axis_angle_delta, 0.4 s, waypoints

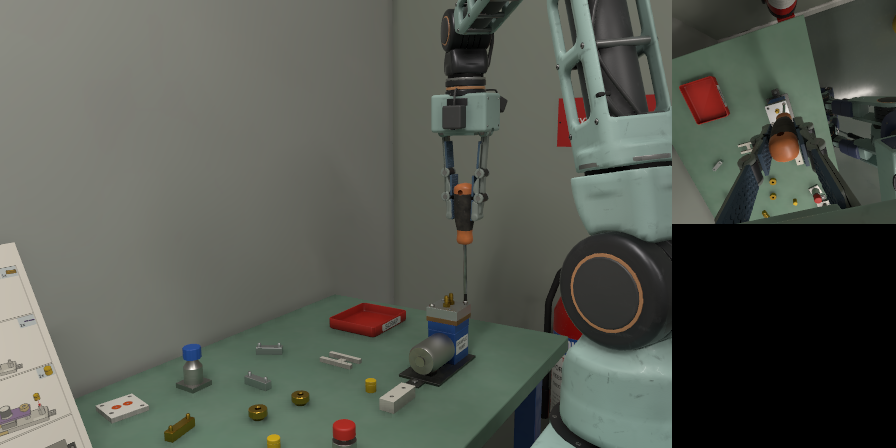R 349 -307 267, 0 -1 -100, -100 1 0, 30. Base. Camera -69 605 402, 59 -79 -16, -80 -60 -2

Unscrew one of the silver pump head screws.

position: -0.3 -0.2 -0.3; rotation: 0.01 0.01 1.00 55.6; gripper: 2.1
base: 0.0 0.0 0.0
